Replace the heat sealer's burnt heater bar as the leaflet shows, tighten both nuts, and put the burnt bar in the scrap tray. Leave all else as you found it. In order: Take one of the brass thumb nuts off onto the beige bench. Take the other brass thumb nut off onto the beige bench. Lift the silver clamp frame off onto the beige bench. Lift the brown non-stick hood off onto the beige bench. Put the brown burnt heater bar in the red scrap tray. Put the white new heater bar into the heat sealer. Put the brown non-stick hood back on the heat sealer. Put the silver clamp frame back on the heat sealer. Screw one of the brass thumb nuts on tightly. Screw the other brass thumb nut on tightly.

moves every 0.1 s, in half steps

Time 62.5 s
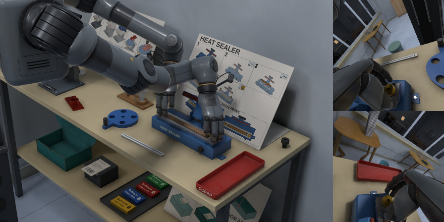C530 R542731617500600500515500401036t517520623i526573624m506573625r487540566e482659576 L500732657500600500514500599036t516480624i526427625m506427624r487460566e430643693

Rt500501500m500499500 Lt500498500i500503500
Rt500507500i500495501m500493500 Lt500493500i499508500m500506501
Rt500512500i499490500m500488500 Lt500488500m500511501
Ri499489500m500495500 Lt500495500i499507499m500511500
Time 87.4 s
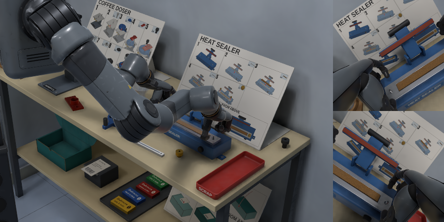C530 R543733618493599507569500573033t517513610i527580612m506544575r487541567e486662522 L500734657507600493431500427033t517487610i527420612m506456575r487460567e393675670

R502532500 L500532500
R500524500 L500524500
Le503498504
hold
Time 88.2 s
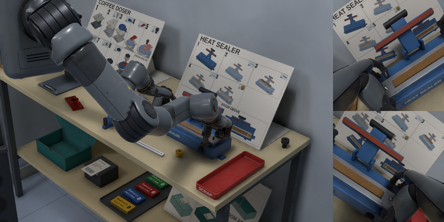C530 R543738618493599508569499573031t517514609i527579611m506544575r487541567e485663524 L500739657507600493431500427031t517486610i527421611m506456575r487460567e394676670

R500508500t500503500i500498500 L500506500t500492499i500505499
Rt501505500i500497500m500500497r500500498 Lt500499500i500501500m500500499r500500499
Rt501509500i500494499r500500497 Lt501496499i500505498m500500497r500500497
Rt501510499i500492498m500500497 Lt501491498i500510497
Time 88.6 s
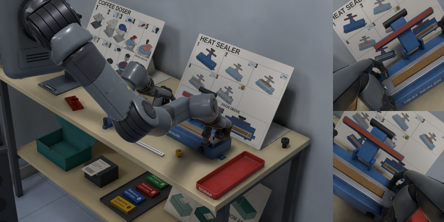C530 R543739617493599507569499573025t517517608i526573610m506544573r487541565e485663524 L499740657507599493432500427025t517482609i527425610m506456574r487460566e394676670

Rt501514496i499489495m500500497r500500497 Lm500500497r500500497
Rt501514496i499489495m500500497r500500497 Lt501487496i499512495m500500497r500500497
R502500502m500500497 L500496500i499512495m500500497r500500497
R502494502m500500497r500500497e508492497 L500492500m500500497r500500497
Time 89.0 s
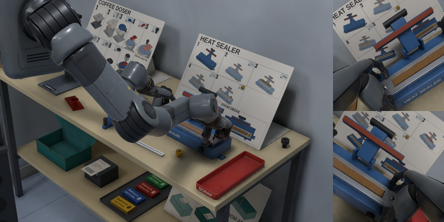C530 R543739617493599507569500572024t517518607i526573609m506544569r487541561e485664524 L499740657507599493432500427023t518480608i526426609m506456569r487460561e394676670

R502488502m500500497 L502486502m500500497r500500497
R502480502 L500484502
R500474502t501513497m500500497r500501498 L500480500m500500497r500499498
R500472502 L498476498
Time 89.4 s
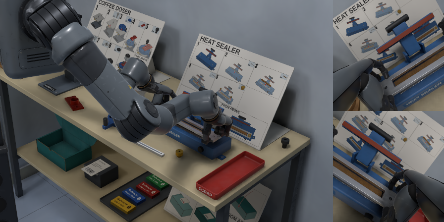C530 R543735617493599507569500572024t517518608i526573609m506544565r487541558e486662522 L500736657507600493432500427023t517481608i526426609m506456566r487459558e394675670

R502472502 L498474500
R502472502m500501499r500501498 L500474500m500499498r500499499
R500478500 L500480500500502500500
R500484500 L500484500
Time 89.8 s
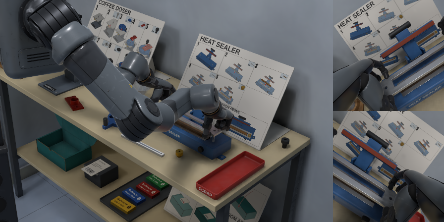C530 R543730618493599507569500572024t517519607i526573609m506545564r486542556e487661520 L500731657507600493432500427023t518481608i526426609m506455564r487458557e393675671

R500490500
L500496500
hold
hold
R497498494500496500500 L494500491500500500500
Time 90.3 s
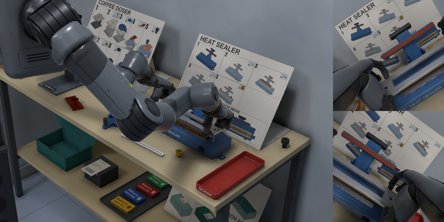C530 R543730618493599507569500572024t517519607i526573609m506545564r486542556e487660520 L500730657507599493432500427023t518481608i526426609m506455563r487458557e393675671

R493498485500494500500 L486498478498496500500
R487500472500490500500 L477498459498492500500e491508483
R483500460500486500500 L466500441500488500500e489512471
R479498449500482500500 L456500422500484500500e484518456
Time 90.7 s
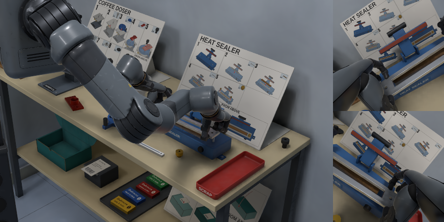C530 R540729611493600506563500578024t517519607i526573609m506545564r486542556e487658514 L494730647508599493438500422023t518481608i526426609m506455563r487458557e391677667

R476498441500478502500 L451500411500482500500e485522446
R474498440500478502500 L448500405500480500500e486520440
R472500440500478500500 L450500405500480500500e489518435
R472502440500478500500 L450502405500480500500e491514433
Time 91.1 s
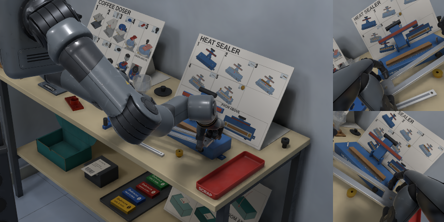C530 R534729598492600505549500587024t517519607i526573609m506545564r486542556e486650502 L482730626510599495451501413023t518481608i526426609m506455563r487458557e387681654

R472504442500476502500 L450506405498478500500e492512430
R475516449500474502500 L454520406498476502500e498508427
R479534459498474500500 L459536414498476502500e502504427
R491554481498476500500 L474556442500478500500e505500444
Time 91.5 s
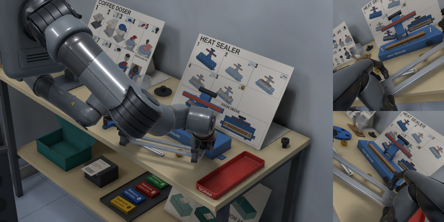C530 R528735588491600503533500594024t517519607i526573609m506545564r486542556e488642496 L473735607510599497467500405023t518481608i526426609m506455563r487458557e386683638

R500568502500480500500 L487570470500484500500e510498464
R504564510500488500500 L494566491498490500500t500488498r500499499e511500482
R503552506 L498554500
R502534502500498500500 L498536502
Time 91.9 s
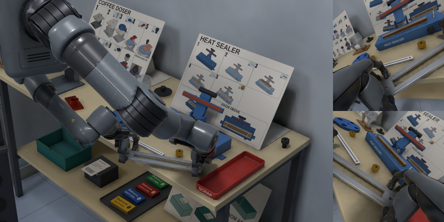C530 R528748590490600503526500597024t517519608i526573609m506545564r486542556e490646504 L472749604510599498474500403023t517481608i526426609m506455563r486457556e388683633

R500522500 L498524500
R502514500 L498516500
R502512500 L498514502
hold
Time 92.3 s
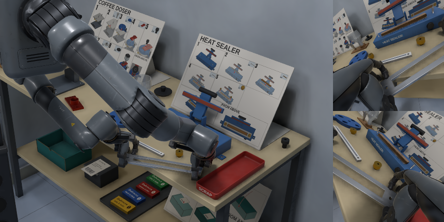C530 R528750590491600503526500597024t518519607i526573608m506545564r486542556e490648506 L472751604511599498474500403023t517481608i526426609m506455563r486457556e389683632

hold
R502506500t500510499i499492498 L501506504500500502500t500491498i499509498
Rt500503500i500497500 Lt500497499i500503499
Rt500499500i500501500 Lt500501500i500499500
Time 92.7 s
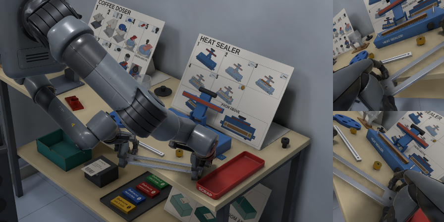C530 R528750590491600503526500597024t518519607i526574609m506545564r486542556e490648506 L472751604511599498475501403025t517482608i526426608m506455563r486457556e390683632

Rt500498500i500501500 Lt500501500i500499500
Rt500498500i500501500 Lt500502500i500498501
Rt499497500i500502500 Lt500502500i500497501
Rt499495503i500505503m500500502r500499502 Lt500505502i501494504m500500502r500501502
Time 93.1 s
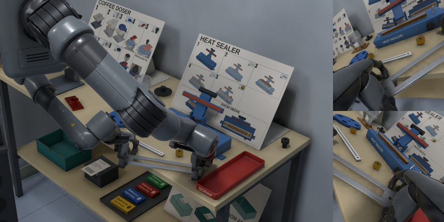C530 R529750590491600503526500597027t518517607i527576608m506545564r486542556e491648506 L472751604511599498474501403027t518484608i527425608m506455563r486457556e390683632

Rt499494504i501506504m500499505r500499505 L501504506498500500500t499505503i500493505m500501505r500501505
Rt499494504i501506504m500498507r500500506 Li501492505m500502507r500501505
Rt499494504i501506504m500499507r500499506 Lt500501501i501491505m500501507r500501505
Rt499494503m500500506r500499505 Li501490504m500500506r500501505
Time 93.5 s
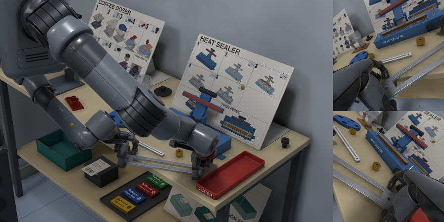C530 R529749590491600503526499597031t518514610i527580612m506543572r487541563e491648506 L471751603512599498474501403031t517488611i527424611m506457571r487459562e389683632

Rt499493503r500499504 Lt500499499i501489504r500501505
R497512496
R497508496t499493502 L504504510i501488504m500500501
R497498496i500503500 L504494510i501487503
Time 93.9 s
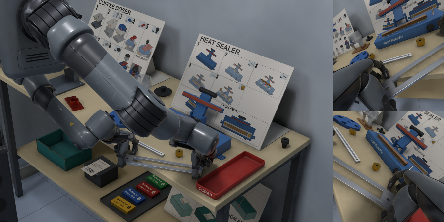C530 R529749590491600503526500597036t517511612i527582613m506544574r487540566e491648506 L471750604512599498474501403033t517488610i527420613m506456574r487460567e389683632

R497480496 L501476508i501487502
R498462500i500499499 L501462504
R498460500t501503498i500497499 L500462502i499505498
R498472498t501505498 L500472502i499509498
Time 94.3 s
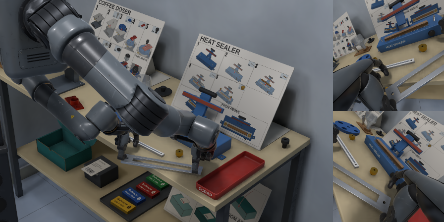C530 R529742590491600503526500597037t517509612i527581612m506544574r487541566e491644502 L472743604511599497475500403036t517488610i527414613m506457574r487460567e387683632

R500486500i500498499 L500486502
R500496502t500502499
hold
hold
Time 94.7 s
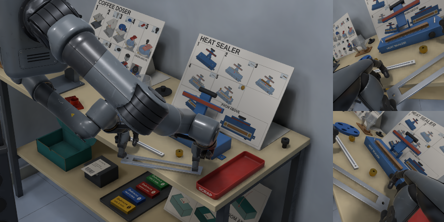C530 R529741590491600503526500597033t517512610i527580612m506544574r487541566e491644501 L472742605510599497475500403033t517488610i527419612m506457574r487460567e387683632

R498488500500504498500t500503497i500497497 L500486498502504500500t500497498i500503497
R498472502500510498500t500508497i499492497 L500470500504510499500t500491498i499509497
R496452513502518498500t500512498i499488498 L499450508506520497500t500488498i499512498e492500534
R492438528503526495500t500511499i499489500 L497436521509528494500t500497500i500499500e489500553
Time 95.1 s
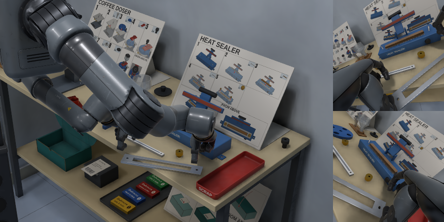C530 R528733591493600504535499594019t517521608i526570609m506544574r487541566e488644498 L472734606512599499464504407019t517478608i526429609m506457574r487460567e386683636

R487444553503532493500t500500499i500499500 L498436537511532494500t501497499i500502499m500500499r500500499e484498563
R482458576503534491500t500501499i500499499m500500498r500500498 L499442553512534496500t500500499i499504499m500500501r500501500e480494574
R483478592503534491500t500498500i500498500m500500501r500500501 L500454571512534496500t500498499i499506499r500500501e476484589
R483492602503532493500t500502500m500500501r500500501 L500466585512534496500t500497500i500504500m500500501r500500501e472474598
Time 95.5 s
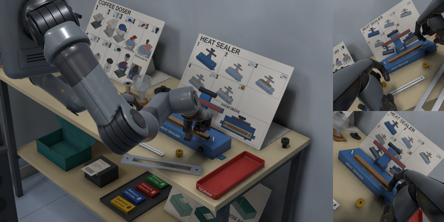C530 R525725608499600507557495582016t517523607i526567609m506544574r487540566e479657502 L472722619516599504442513420016t517477607i526432609m506457575r487460567e382681653

R479500607503532493500t500504501 L500472593511534494500t500499500i500501500e467464605
R477502605503532491500t500503500i500498499 L500472595511534494500t501497499i500503499m500500498r500500498e465452607
R480508599503530491500t500501500i500499500 L498472598511534494500t500499500i500501500m500499500r500500499e463438606
R484514588503528491500i500499500 L500472595511534494500t500499500i500503500m500500499e462426600
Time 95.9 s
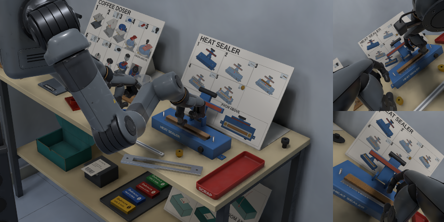C530 R522726630505599508574490566012t517526607i526565609m506544575r487541567e472672522 L472716640521597507424521439013t518475607i526434608m506456574r487460566e374671676

R492518560503522493500t501503499i500497499m500500498r500500498 L500472595511534494500i500499501m500500501r500500501e463414593
R498518535501512496500t500501500i500501500m500501500r500499500 L500472595511534494500e466402585
R500512514502506498500m500500501 L500476587512532496500e470400572
Rm500500501r500500501 L499478577512528496500e475408555
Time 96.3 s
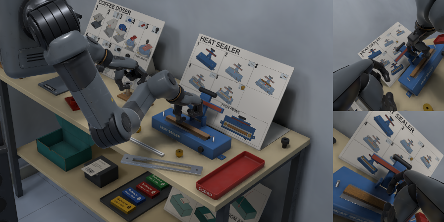C530 R522729636509599509580488559011t518527607i526565609m506544575r487540567e468676533 L473710661527596510412528462013t518474607i526433609m506456575r487460567e367650695

L499484557508520497500
L500490536504512497500
L499496518
L499500506500502500500
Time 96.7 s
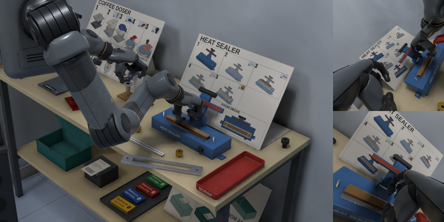C530 R522729636509599509580488559012t517527607i526566609m506544575r487540567e468676533 L473708668529595510410531470013t518474607i526433609m506456575r487460567e365640700

hold
hold
R500512500
R500524500
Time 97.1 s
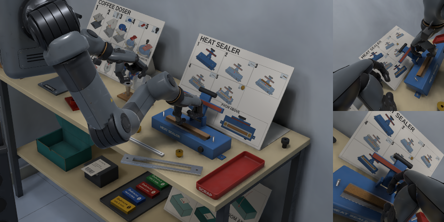C530 R522731636509599509580488559012t517527607i526566609m506544575r487540567e468676533 L473709668529595510410530470013t518474607i526433609m506456575r487460567e365640700

R500534500
R500538500
R500532500
R500522500
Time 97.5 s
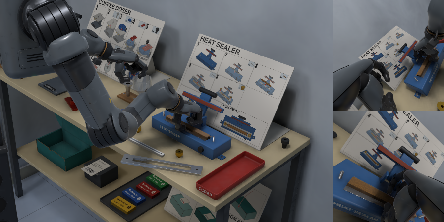C530 R522738636509599509580487559011t517527607i526564608m506544575r487540567e466677535 L473708668529595510410531470013t518474607i526433609m506456575r487460567e365640700

R500516500
hold
Ri500502501
hold
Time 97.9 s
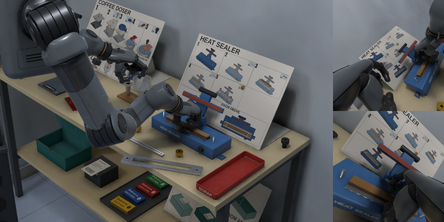C530 R522738636510599510580486559011t517527607i526564608m506544575r487540567e465677535 L473708667529595510410531470013t518474607i526433609m506456575r487460567e365640700

R502508500t500503500i500499501 L502500502
R502506500496500503500t500505501i500496501
Ri500501500
R502504500t500503500
Rt500497500i500499500
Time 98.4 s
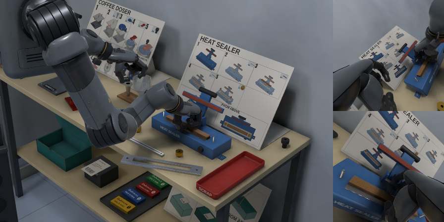C530 R522738636509599510580487559006t517531608i525563609m506544575r487540567e466677535 L473708668529595510410531470013t518474607i526433609m506456575r487460567e365640700

Rt500499499i500495499m500500499r500500499
Rt500502498i499492497m500500497r500500497
Rt501506498i500492497
Ri500495498m500500497r500500497
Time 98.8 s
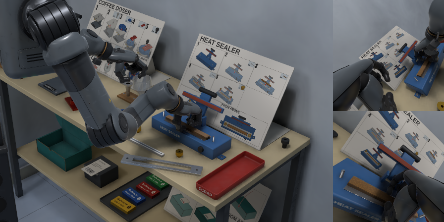C530 R522738636509599510580487559006t517530607i525560608m506544573r487540564e466677535 L473708668529595510410530470013t518474607i526433609m506456575r487460567e365640700

Rt501508498i499494498m500500497r500500497
Rm500500497r500500497
R502504500m500500497r500500497
R502504502m500500497r500500497
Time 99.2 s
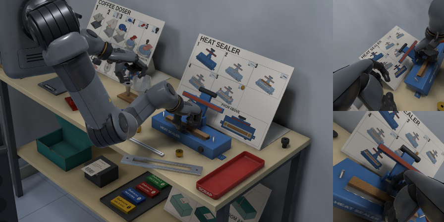C530 R522738636509599509580487559005t517530607i525560608m506544569r487540561e466677535 L473708668529595510410530470013t518474607i526433609m506456575r487460567e365640700

R502500502
R502494502m500500497r500501498
R502486502
R502480500
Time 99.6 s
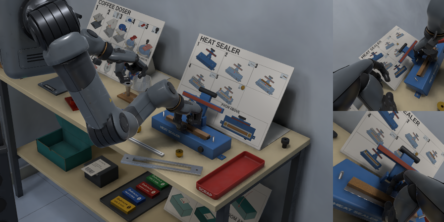C530 R522737636509599509580488559005t517530608i525560609m506544566r487541558e466677535 L473708668529595510410530470013t518474607i526433609m506456575r487460567e365640700

R500476498t502509496i500492496m500501498r500501499
R500474498
R500470500e511494492
R500470500
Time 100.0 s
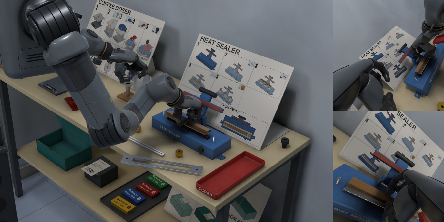C530 R522731636509599509580488559006t517530608i525560609m506545564r487542557e468676534 L473708668529595510410530470013t518474607i526433609m506456575r487460567e365640700

R500480500
hold
hold
hold
R495492493500496500500
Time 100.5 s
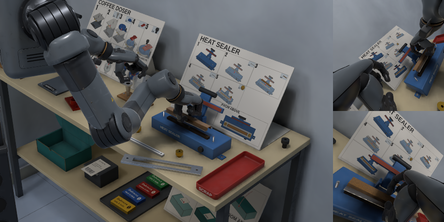C530 R522729636509599509580488559006t517530608i525560609m506545564r487542557e468676533 L473708668529595510410530470013t518474607i526433609m506456575r487460567e365640700

R488486480500492500500
R476486455500486500500
R464488431500480500500
R455492414500478500500
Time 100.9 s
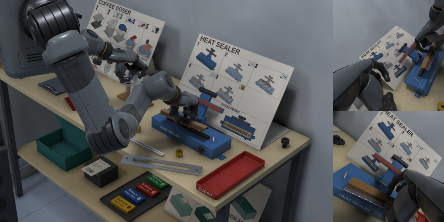C530 R518726630508599509575488565006t517530608i525560609m506545564r487542557e467674521 L473709668529595510410530470013t518474607i526433609m506456575r487460567e365640700

R454498406500476502500e490466392
R454502406500476502500e492454394
R454508406498474502500
R455526412498472500500
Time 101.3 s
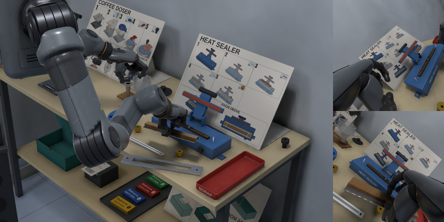C530 R508725610507599511562487577006t517530608i525560609m506545564r487542557e464665499 L473708668529595510410530470013t518474607i526433609m506456575r487460567e365640700

R461546423500470500500
R476568453500474502500
R493582483500480502500
R500570500500488502500
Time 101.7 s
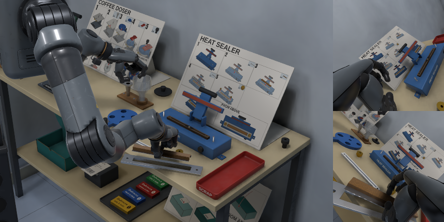C530 R501739597504599512544488589006t517530608i525560609m506545564r487542557e463661492 L473708667529595510410531470013t518474607i526433609m506456575r487460567e365640700

R502546502
R500528500500498500500
R500518498
R500508498
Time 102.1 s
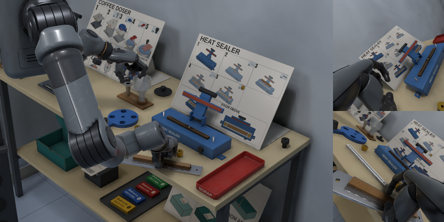C530 R501747597503599512541488590006t517530608i525560609m506545564r487542557e463663495 L473708668529595510410530470013t518474607i526433609m506456575r487460567e365640700

hold
hold
Rt501507498i499494498r500501499
Rt501502499i500498499r500500499
Rt500499500i500501500r500499500
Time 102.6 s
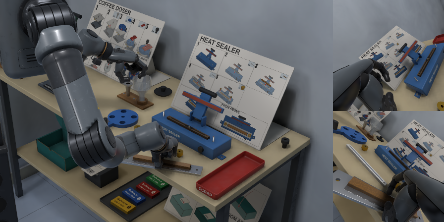C530 R501747597503599512541487590006t517530608i525560609m506545564r486543556e463663495 L473708668529595510410530470013t518474607i526433609m506456575r487460567e365640700

Rt500498500r500499501
Rt500498500i500502500
Rt500497500i500503500
hold
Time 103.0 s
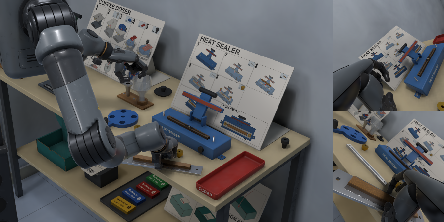C530 R501747597503599512541488590010t517528607i525563608m506545564r487542557e463663495 L473708668529595510410530470013t518474607i526433609m506456575r487460567e365640700

hold
R500500500
R500492498t500498501
R499482494
R497462492500504500500t500501500i500501500m500499504r500499503
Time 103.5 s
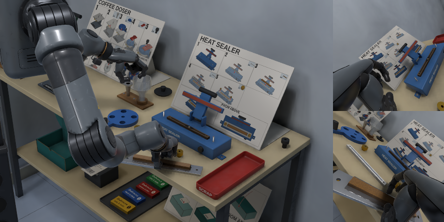C530 R501745597503599512541488590013t517526608i525564608m506545564r487542557e463662494 L473708668529595510410530470013t518474607i526433609m506456575r487460567e365640700

R499444492500508500500m500500506r500499505
R505426507500516500500m500500506r500499506
R513420528500524500500m500500506r500500506e498504502
R526438557500528500500m500499505r500500504e504528534
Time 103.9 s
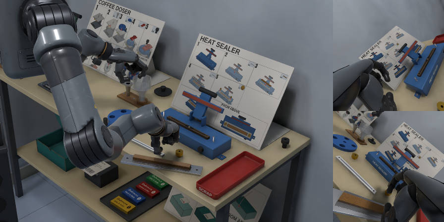C530 R502731598505599512552488585011t517527608i526565608m506545571r487540564e462660491 L473708667529595510410530470013t518474607i526433609m506456575r487460567e365640700

R537462577500528500500m500499504
R541482586500526500500r500500501
R544494590500524498500
R543500588500524498500
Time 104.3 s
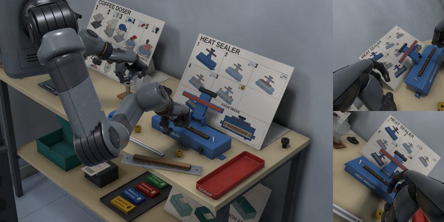C530 R511726616507599510568488573010t517527607i526565608m506543574r487540566e464671508 L473708668529595510410530470013t518474607i526433609m506456575r487460567e365640700

R543502586502524500500
R540508579502522498500e510522596
R534514569502520498500e508514586
R524518547500516498500
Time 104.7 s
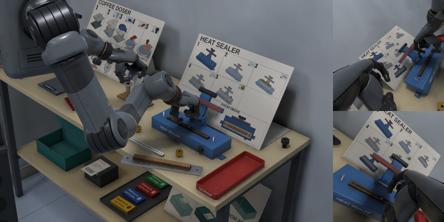C530 R520727633508599510579488560010t517527607i526565608m506544575r487541566e466676529 L473708668529595510410530470013t518474607i526433609m506456575r487460567e365640700

R514518524500510498500
R505512507
hold
L500500498
